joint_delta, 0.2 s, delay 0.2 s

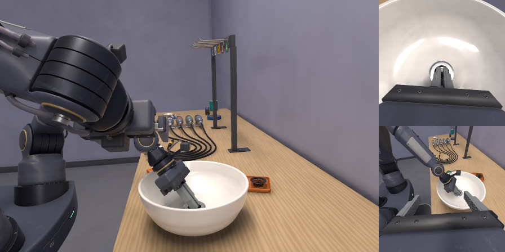R joints 17 10 -1 93 39 86 72, 426 -203 295, 8 86 -51, 100 -10 -1, 110. L joints -44 50 -26 103 40 1 140, 549 -30 42, 55 -25 -80, -43 -91 0, 5. Torso joints 449. Camera 497 -664 416, 8 97 -23, 99 -9 -5

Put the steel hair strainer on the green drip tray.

L480492476498503520504495
